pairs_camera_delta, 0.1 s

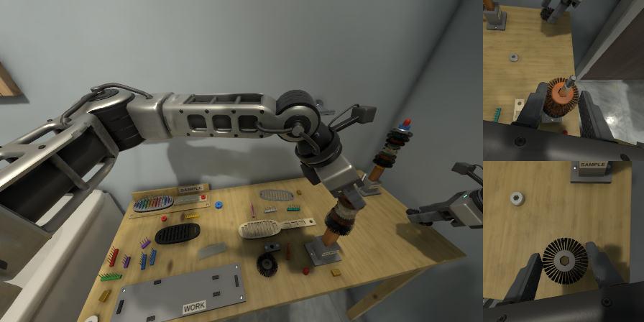R 509 150 474, -22 45 87, 89 -26 37, 57. L 219 62 334, 67 62 41, -3 58 -82, 41. Base. Camera 1248, 0 -82 -58

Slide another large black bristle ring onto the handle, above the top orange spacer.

R: position x=-43 y=-31 z=-9 rotation rx=+0.0 ry=-5.8 rz=-4.2 grip=-4 | L: position x=-34 y=-9 z=-2 rotation rx=+0.0 ry=-0.2 rz=+0.2 | base forward=+0 left=+0 turn_left=+0.0
